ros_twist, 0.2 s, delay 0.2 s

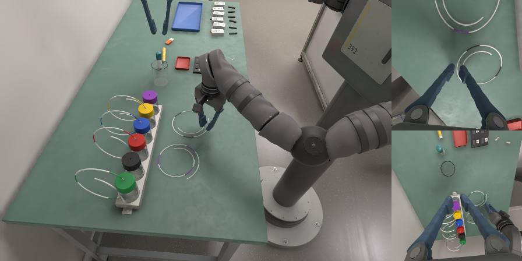R 650 -334 1093, -1 0 -100, -95 31 0, 20. L 532 -83 847, 2 1 -100, 62 -78 0, 13. Camera 727 450 1490, -18 -61 -77, -97 24 3

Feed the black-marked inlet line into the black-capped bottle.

right_twist: {linear: {x: 0.000, y: 0.000, z: 0.000}, angular: {x: 0.00, y: 0.00, z: 0.00}}
right_gripper: {position: 0.021}
left_twist: {linear: {x: -0.001, y: 0.001, z: -0.003}, angular: {x: -0.02, y: 0.01, z: -0.01}}
left_gripper: {position: 0.013}
